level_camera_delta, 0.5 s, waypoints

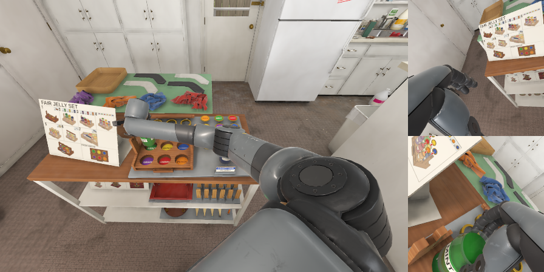R -293 533 549, 1 100 0, -36 1 93, 52, tips 17 12 124, 27 81 125, 6 81 125, -13 42 57. L -554 247 -20, 0 100 0, 57 0 -82, 96, tips 17 13 122, 29 -106 123, 6 -107 125, -18 -107 121. Base. Head -35 46. Camera 691, 0 72 69, 100 0 0

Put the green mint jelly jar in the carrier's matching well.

R499545499501500498485t502523497i499488499m500489498r500501499 L500500499 B500500500 E500500
